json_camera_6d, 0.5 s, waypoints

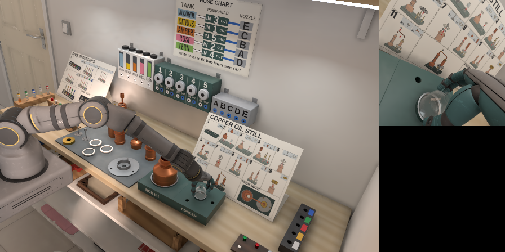R 45 249 1108, -9 86 51, 87 -18 45, 51, tips 12 7 105, 20 71 105, 6 71 105. Base. Camera 1590, 9 -87 -49
{"arm": {"position": [0.045, 0.249, 1.108], "rotation": [-0.481, -0.486, 0.730, 0.872, -0.181, 0.455], "gripper": 0.051, "thumb": [0.012, 0.007, 0.105], "index": [0.020, 0.071, 0.105], "middle": [0.006, 0.071, 0.105]}, "base": [0.000, 0.000, 0.000]}

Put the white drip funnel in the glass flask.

{"arm": {"position": [0.038, 0.191, 1.082], "rotation": [-0.481, -0.486, 0.730, 0.872, -0.181, 0.455], "gripper": 0.047, "thumb": [0.013, 0.010, 0.105], "index": [0.020, 0.069, 0.105], "middle": [0.006, 0.069, 0.105]}, "base": [0.000, 0.000, -0.001]}
